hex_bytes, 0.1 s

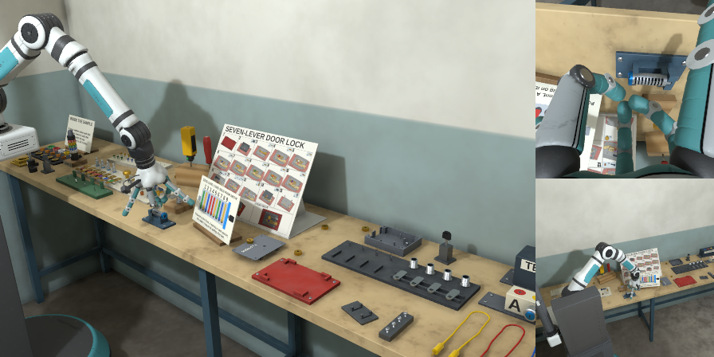R -370 671 1600, 16 97 16, 5 -17 98, 8, tips 0 -12 132, 109 -35 133, 8 10 133, -7 10 132, -111 -36 131. Base. Camera 750, -2 35 94, 100 5 0

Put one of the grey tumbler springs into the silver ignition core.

81784381E8067FA816F31800800800800800800800800800800800800800800800800800800
